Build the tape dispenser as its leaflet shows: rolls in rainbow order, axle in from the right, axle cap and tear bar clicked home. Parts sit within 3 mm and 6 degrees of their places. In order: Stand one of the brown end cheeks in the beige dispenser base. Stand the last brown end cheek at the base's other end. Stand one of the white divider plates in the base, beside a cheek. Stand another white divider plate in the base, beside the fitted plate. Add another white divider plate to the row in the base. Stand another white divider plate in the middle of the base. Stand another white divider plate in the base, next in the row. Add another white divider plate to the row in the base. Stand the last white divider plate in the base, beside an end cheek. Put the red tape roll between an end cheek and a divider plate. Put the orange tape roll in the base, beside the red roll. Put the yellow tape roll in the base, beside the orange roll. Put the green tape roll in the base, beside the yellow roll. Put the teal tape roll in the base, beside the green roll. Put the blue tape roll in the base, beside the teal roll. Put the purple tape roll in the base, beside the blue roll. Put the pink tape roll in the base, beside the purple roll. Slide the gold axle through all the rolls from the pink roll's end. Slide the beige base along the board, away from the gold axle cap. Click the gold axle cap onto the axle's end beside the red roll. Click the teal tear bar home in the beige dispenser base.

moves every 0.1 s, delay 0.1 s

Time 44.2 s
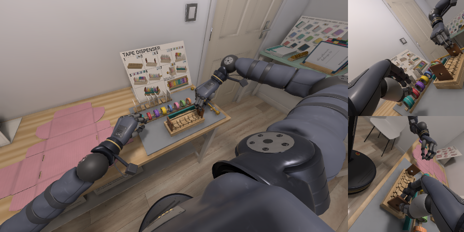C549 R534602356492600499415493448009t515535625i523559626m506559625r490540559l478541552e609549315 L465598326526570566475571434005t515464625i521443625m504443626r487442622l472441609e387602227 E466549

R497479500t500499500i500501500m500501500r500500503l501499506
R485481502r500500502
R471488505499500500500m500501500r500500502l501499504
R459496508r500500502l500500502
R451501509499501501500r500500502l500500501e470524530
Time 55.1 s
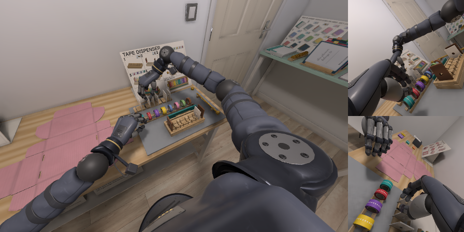C549 R462597372490599494412488454012t515533625i523560626m506560625r490540566l478539559e553570346 L465597326526570566475571434005t515464625i521443625m504443626r487442622l472441609e388602227 E466549

R466511509500500501500e465497501
R480517506
R492520504501500501500
R498519502
R500511501
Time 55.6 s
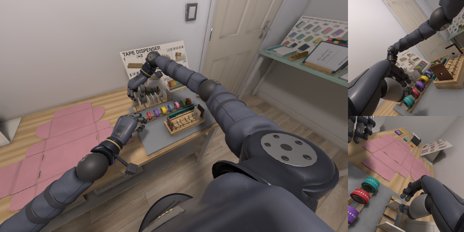C549 R448606375489599494413487453012t515533625i523560626m506560625r490540566l478539559e535571346 L465597326526570566475571434005t515464625i521443625m504443626r487442622l472441609e387602227 E466549

R500503500
hold
hold
hold
hold
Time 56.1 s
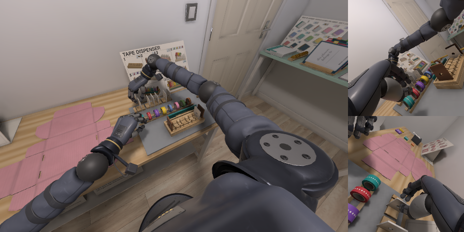C549 R448607376489599494413487453012t515533625i523560626m506560625r490540566l478539559e535572346 L465597326526570566475571434005t515464625i521443625m504443626r487442622l472441609e387602227 E466549

R501500501
R502501502t500505500i500495500m500496500
Rt500506500i500494500m500495500
Rt500506500i500494500m500495500
Rt500506500i500494500m500495500
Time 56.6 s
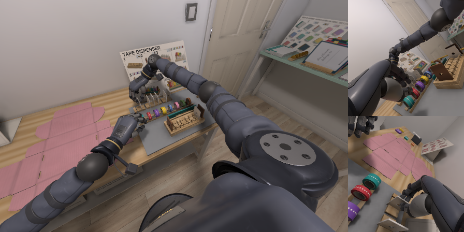C549 R449607376489599494413487453002t515538625i524555626m506556625r490540566l478539559e535572346 L465597326526570566475571434005t515464625i521443625m504443626r487442622l472441609e387602227 E466549

R500498500t500503500m500495500
R500488500t501506498i499496498m500499499
R502478497500501499500t502513495i498494497m500497497r500500498l500501498
R508473485501501499500t502519492i498493496m499494496r500500497l501500497
R517474474502502498500t502518493i498492497m499492496l501501497
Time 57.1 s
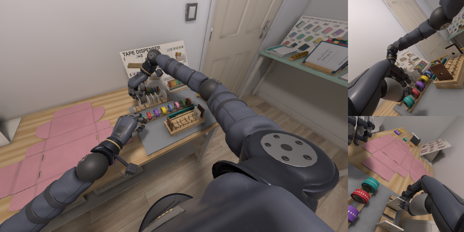C549 R451599373490599495412488453000t515541624i523553626m507555625r490540564l479539558e539569347 L465597326526570566475571434005t515464625i521443625m504443626r487442622l472441609e388602227 E466549

R528479471502502498500i498490496m499491496r500500497l501501497e541495500
R538486475502502499500r500500497e548495497
R545493484501501500500l500500498
R549498493501500501500i498491496r500500497l500500498
R551500498502500501500
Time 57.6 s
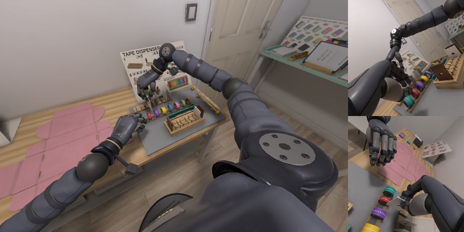C549 R469592363491600499411492456000t514541624i524553626m506554625r490540560l479540554e559568346 L465598326526570566475571434005t515464625i521443625m504443626r487442622l472441609e387602227 E466549

R551500498r500501497l500501498
R551500498501500501500
R551500499502500501500
R551500499502500501500r499501499l500501499
R550500498
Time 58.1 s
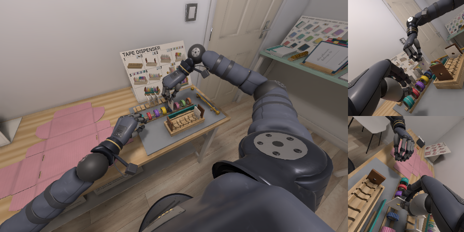C549 R500592362488599504411491456000t514541624i524553625m506555625r490541557l478541552e590563332 L465598326526570566475571434005t515464625i521443625m504443626r487442622l472441609e387602227 E466549

R547501495501500499500
R542502491502500498500r500501499
R532504485502500496500
R522505480501500495500
R514505479501500494500
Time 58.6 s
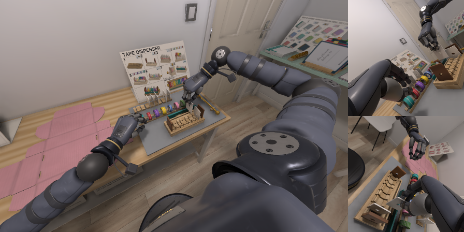C549 R520594357492599507410496456000t514541624i524553625m506555625r490542556l478542551e604554320 L465598326526570566475571434005t515464625i521443625m504443626r487442622l472441609e387602227 E466549

R509504482501500495500
R504502489500500497500
R501501496
hold
hold
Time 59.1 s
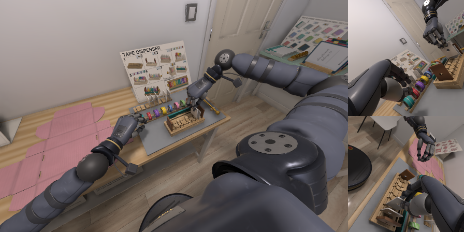C549 R523595350498600508410502456000t514541624i524553625m506555625r490542556l478542551e608549315 L465598326526570566475571434005t515464625i521443625m504443626r487442622l472441609e387602227 E466549

hold
R500501500501502501500
R501503500501503501500t503517493r500501500
R501504500501502501500
R500504500
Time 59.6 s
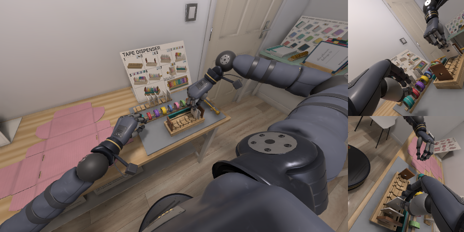C549 R523596351497600509409501458000t515541624i524553625m506554625r490543556l478542551e609548314 L465598326526570566475571434005t515464625i521443625m504443626r487442622l472441609e387602227 E466549

R500504500
R500504500
R501504500
R501504499501500500500
R500503498502500501500
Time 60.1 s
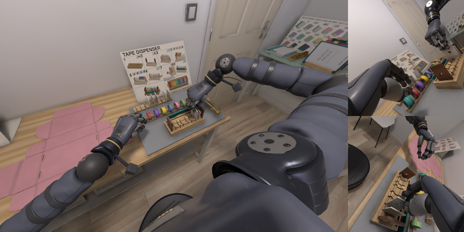C549 R524599351497599510409501458000t515541624i524553625m506554625r490543556l478542551e610547313 L465598326526570566475571434005t515464625i521443625m504443626r487442622l472441609e387602227 E466549

R500501497503500502500
R500502497
R501504498501500501500
R503504499500500503500
R505501500498500504500
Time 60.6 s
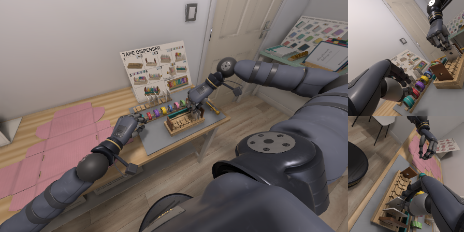C549 R524600349493599513409499458000t515541624i524553625m506554625r490543556l478542551e611545310 L465598326526570566475571434005t515464625i521443625m504443626r487442622l472441609e388602227 E466549

R505500502495500504500
R503501504493500503500
R501503505493500501500
R499504505494500499500
R498504504495500498500
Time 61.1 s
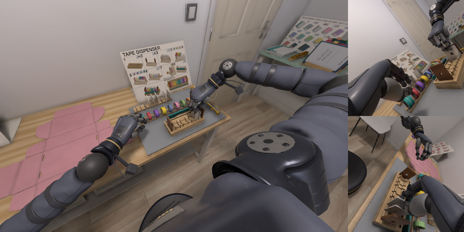C549 R525601351489599503409491459000t515541624i524553625m506554625r490543556l478542551e611546311 L465598326526570566475571434005t515464625i521443625m504443626r487442622l472441609e387602227 E466549

R498504502
R500504501
R500503500
hold
hold
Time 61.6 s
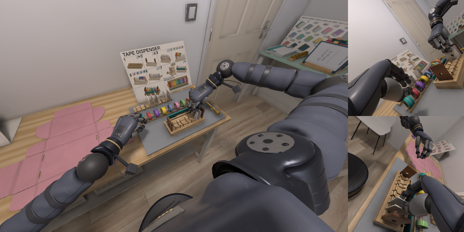C549 R525603352490600500409491459000t515541624i524553625m506554625r490543556l478542551e609548314 L465598326526570566475571434005t515464625i521443625m504443626r487442622l472441609e387602227 E466549

Rt504516494
Rt502508498i499496499m500496498
Rt500499500i500501500m500501500
Rt500499500i500502500m500502500
Rt500497500i500503500m500503500
Rt500497500
Ri500502500m500502500
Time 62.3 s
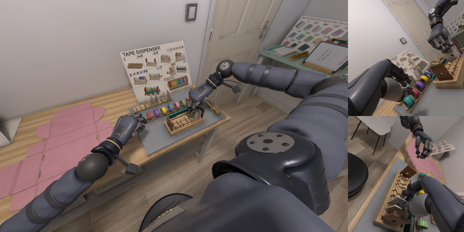C549 R525603352490600500409491459002t515540624i524556626m506558625r490543556l478542551e609548314 L465598326526570566475571434005t515464625i521443625m504443626r487442622l472441609e388602227 E466549

Rt500496500m500501500
hold
R501493500t500495501m500499500
R500482501t500494501
R491479505499500500500t500492501i500503500m500502500r500500503l500500502
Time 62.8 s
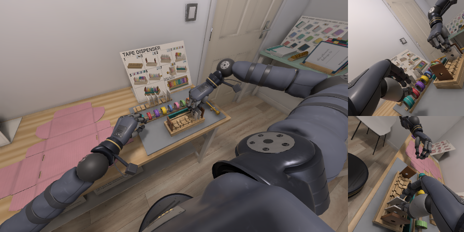C549 R525599352491600500409491459007t515536624i524557626m506558625r490543556l478542551e609548314 L465598326526570566475571434005t515464625i521443625m504443626r487442622l472441609e387602227 E466549

R477484510499499500500t500496500r500500504l501498505
R464493517t500499500r500499503l500499503
R456500521499499500500r500498506l501498505e462530537
R452502522499498500500l500499504e457525536
R451502522499498501500t500501500r500500503l501499503
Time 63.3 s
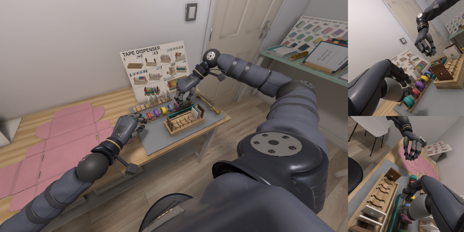C549 R505596361491600497410490457013t515533624i524560626m506560625r490541563l479539558e593562330 L465598326526570566475571434005t515464625i521443625m504443626r487442622l472441609e387602227 E466549

R452503522r500500502l500500502
R452503523500499500500
R452503523500498500500
R452503522500498501500r500499501
R453503522500498501500
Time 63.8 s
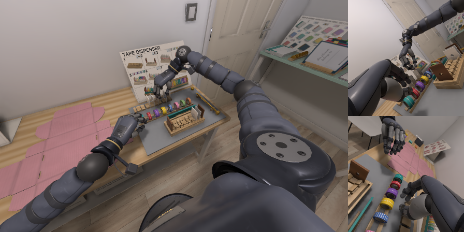C549 R478597374490599495412488455012t515533624i524560626m506560625r490541566l478539560e564569344 L465597326526570566475571434005t515464625i521443625m504443626r487442622l472441609e388602227 E466549

R455503522
R463508518500499500500
R475515512
R486519507
R495521503e496504499
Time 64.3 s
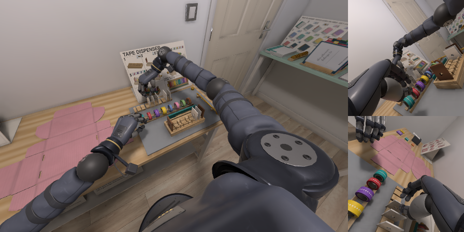C549 R461603382490599493413488453012t515533624i524560626m506560625r490540566l479539560e542570347 L465597326526570566475571434005t515464625i521443625m504443626r487442622l472441609e388602227 E466549

R500515501e501504499
R501506501e502503499
hold
hold
R500499499
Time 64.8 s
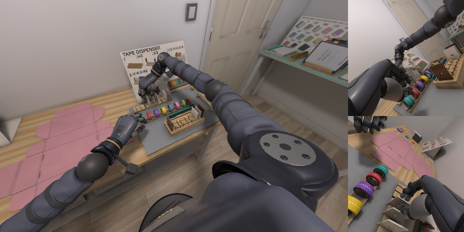C549 R461607382490599494413488453012t515533624i524560626m506560625r490540566l479539560e542571347 L465597326526570566475571434005t515464625i521443625m504443626r487442622l472441609e388602227 E466549

R500498499500500501500
hold
R501499500
Rt500504500i500495500m500496500
Rt500505500i500494500m500495500
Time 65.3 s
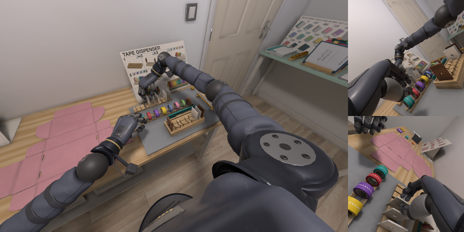C549 R461607382489599494413487453012t515533624i524560626m506560625r490540566l479539560e542571347 L465597326526570566475571434005t515464625i521443625m504443626r487442622l472441609e387602227 E466549

Ri500494500m500495500
Rt500504500i499493500m500495500
R500497499t500504500m500495500
R500487499t500501500i499497499m500499500
R502475497t501507497i499496498m499498498r500500499l500500499
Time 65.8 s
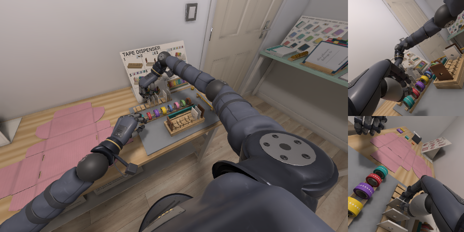C549 R461604382489599494413487453000t515537625i524552626m507553626r490540566l479539560e542570347 L465597326526570566475571434005t515464625i521443625m504443626r487442622l472441609e387602227 E466549

R511471483501501500500t502514494i498494497m499495496r500500497l500500497
R522474470502503499500t502518493i498492497m499492496l501500497
R534481467503503499500r500500497e553496493
R543488470503502500500t502516494r500500497l501501498e556495489
R549496477502501501500r500500497l501500498e558496483
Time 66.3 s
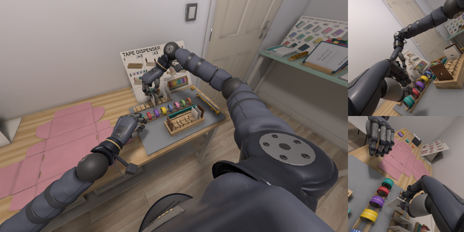C549 R475593369490599500411491456000t515540624i524552626m506553625r490540562l479540556e565568344 L465598326526570566475571434005t515464625i521443625m504443626r487442622l472441609e387602227 E466549

R552500484502500502500i498492496m500493496r500500497l500500498
R554501487502500502500r500500497l500500498
R554500487502500502500
R552501485502500501500i498492497r500501498l500501498
R547502482502500499500
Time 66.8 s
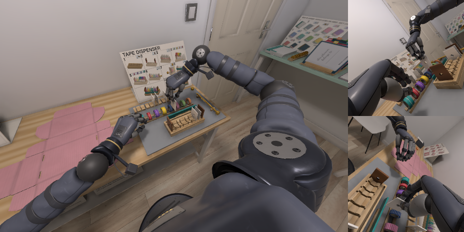C549 R504593360486599505411490456000t515540624i524552625m507553625r491540558l479540553e595561329 L465598326526570566475571434005t515464625i521443625m504443626r487442622l472441609e387602227 E466549

R536504479502500497500
R525505477502500495500r499501499l500501499
R516505477501500494500
R510505479500500494500
R505503488500500496500r500501499l500500499
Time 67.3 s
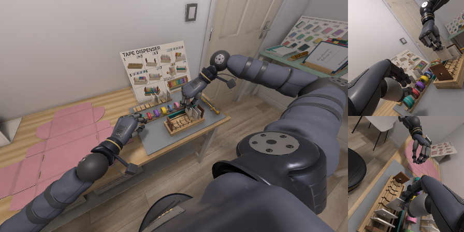C549 R517595348495600508410499456000t515540624i524552625m507553625r490541557l478542552e607551317 L465598326526570566475571434005t515464625i521443625m504443626r487442622l472441609e387602227 E466549

R501501496
hold
hold
hold
R500500500499501500500
R500500501
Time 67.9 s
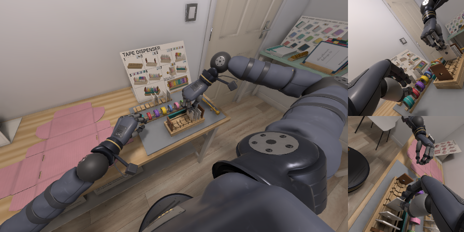C549 R518596347496600508410500456000t515540624i524552625m507553625r490542556l478542551e607551317 L465598326526570566475571434005t515464625i521443625m504443626r487442622l472441609e387602227 E466549

R499500501498502501500
R499501500498502501500
R500502500
R500503500
R500504500
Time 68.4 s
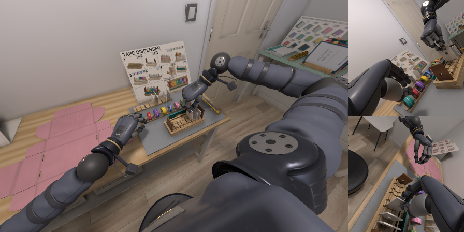C549 R517596347496600506409498459000t515540624i524552625m507553625r490542556l478542551e607551317 L465598326526570566475571434005t515464625i521443625m504443626r487442622l472441609e387602227 E466549

R501505500
R501504500
R501503499501500501500
R500502498502500501500
R500502497503500501500
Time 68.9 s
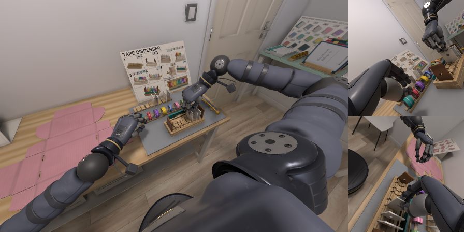C549 R518599347495600507409498458000t515540624i524552625m507553625r490542556l478542551e608550316 L465598326526570566475571434005t515464625i521443625m504443626r487442622l472441609e387602227 E466549

R500503497
R501504498501500501500
R503503499500500503500
R505501499498500505500
R505500501496500504500
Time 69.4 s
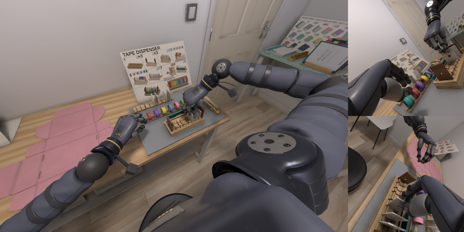C549 R518600346492599509409497458000t515540624i524552625m507553625r490542556l478542551e609548314 L465598326526570566475571434005t515464625i521443625m504443626r487442622l472441609e388602227 E466549

R503501504493500503500
R501503506492500502500
R499504506494500499500
R498504504495500498500
R498504502497500498500
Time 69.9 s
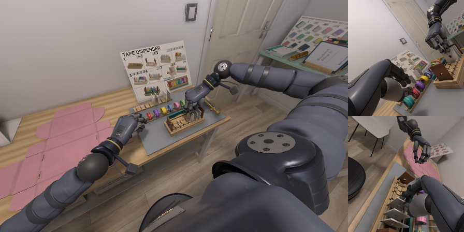C549 R519601348488599497409488459000t515540624i524552625m507553625r490542556l478542551e608551316 L465598326526570566475571434005t515464625i521443625m504443626r487442622l472441609e387602227 E466549

R499504501
hold
R500501500
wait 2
Rt501508497i499496498m499496498
Rt500499500i500499500m500499500
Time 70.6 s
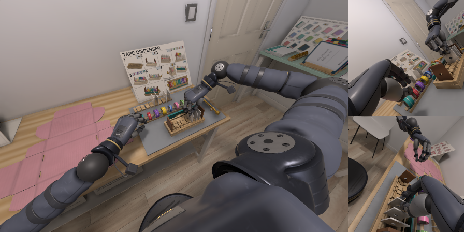C549 R519603349490599495409489460000t515539624i524552625m506553625r490542556l478542551e607551317 L465598326526570566475571434005t515464625i521443625m504443626r487442622l472441609e387602227 E466549

Rt500498500i500502500m500501500
Rt500498500i500503500m500503500
Rt500499500
Rm500502500
R500494500i500503500r500499502l500499502
R500484500m500501500r500499504l500499503
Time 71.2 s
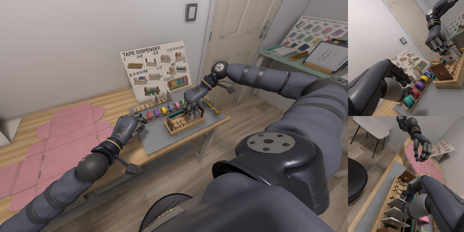C549 R519603349490599495409489460004t514537624i524555625m506556625r490542556l478542551e607551317 L465598326526570566475571434005t515464625i521443625m504443626r487442622l472441609e387602227 E466549

R494480504t501497500i500505500m500504500l501497504
R484483511r500499506l501499505
R473491518500499500500i500502500
R464498525500498500500r500499504l500500503e466526532
R460502528500498500500r500500502
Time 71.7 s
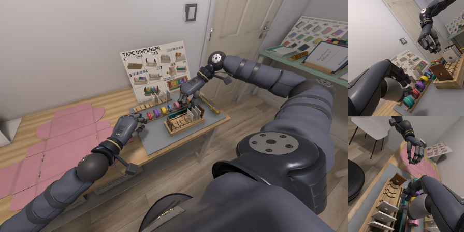C549 R510595355489599495410488459011t515534624i524560625m506560625r490540564l479539557e597560327 L465598326526570566475571434005t515464625i521443625m504443626r487442622l472441609e387602227 E466549

R459503528500498500500r500500502l500500502
R459503527
R459502528500499501500
R459503528501498501500
R459504528501498500500
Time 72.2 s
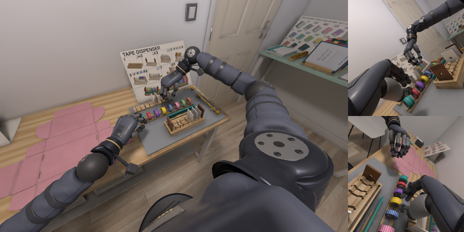C549 R488596371489599494411487456011t515534624i524560625m506561625r490540566l478539559e570569342 L465597326526570566475571434005t515464625i521443625m504443626r487442622l472441609e387602227 E466549

R460504527e450498515
R462504526501499500500e451495511
R470508521501498500500e457496507
R480514514
R490519508
